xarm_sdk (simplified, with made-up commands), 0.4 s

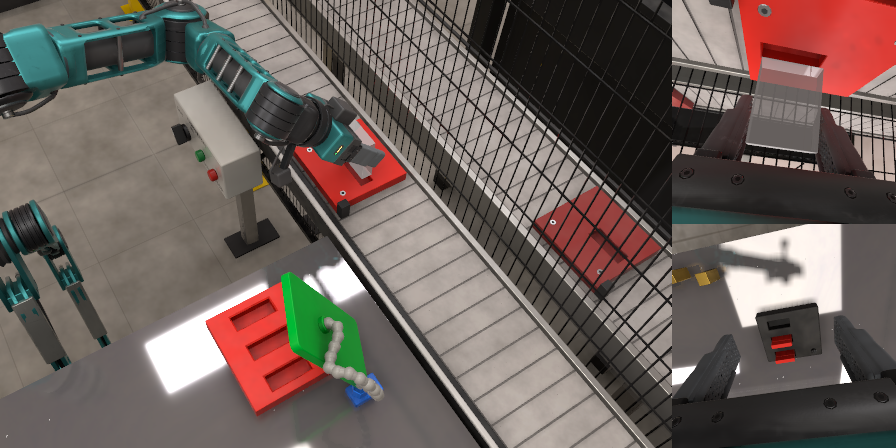R 451 3 206, 0 0 -100, 0 100 0, 94. L 273 670 78, 0 71 -71, -100 0 0, 61. Camera 829 249 872, -46 32 -83, 53 85 3
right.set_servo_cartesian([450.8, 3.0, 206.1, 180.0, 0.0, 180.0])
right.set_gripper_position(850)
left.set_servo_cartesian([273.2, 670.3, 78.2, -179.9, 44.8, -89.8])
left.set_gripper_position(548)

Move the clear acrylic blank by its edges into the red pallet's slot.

right.set_servo_cartesian([450.7, 3.0, 206.2, 180.0, 0.0, 180.0])
left.set_servo_cartesian([273.1, 670.7, 56.1, -179.8, 44.8, -89.9])
left.set_gripper_position(425)
